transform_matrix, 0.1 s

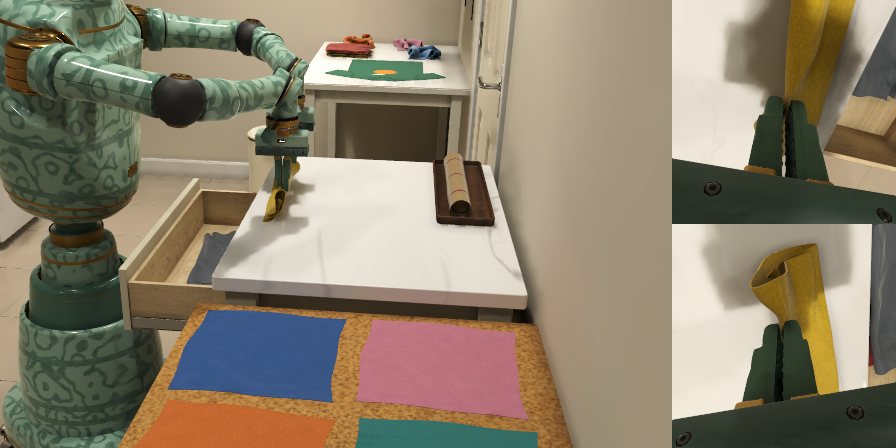R 518 -73 899, 0 0 -100, -100 -6 0, 2. L 503 124 900, 0 1 -100, -100 -7 0, 5. Base. Camera 791 -1621 1461, -9 92 -38, 99 11 2
right matrix: 0.065 -0.998 -0.001 0.518 -0.998 -0.065 -0.004 -0.073 0.004 0.001 -1.000 0.899; gripper: 0.002
left matrix: 0.067 -0.998 -0.001 0.503 -0.998 -0.067 0.006 0.124 -0.006 0.001 -1.000 0.900; gripper: 0.005
base: 0.000 0.000 0.000

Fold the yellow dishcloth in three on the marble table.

right matrix: 0.065 -0.998 -0.019 0.520 -0.998 -0.065 -0.009 -0.072 0.008 0.019 -1.000 0.896; gripper: 0.000
left matrix: 0.067 -0.998 -0.019 0.505 -0.998 -0.067 0.001 0.125 -0.003 0.019 -1.000 0.898; gripper: 0.006
